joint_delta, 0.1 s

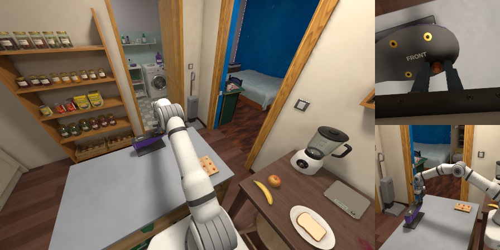R joints 4 57 59 0 64 4, 761 -43 152, -1 0 -100, -13 -99 0, 25. Torso joints 606. Base. Camera 2 111 791, 71 -36 -61, -45 -89 0

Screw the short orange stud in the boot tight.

R499500500497501208500 B500500500
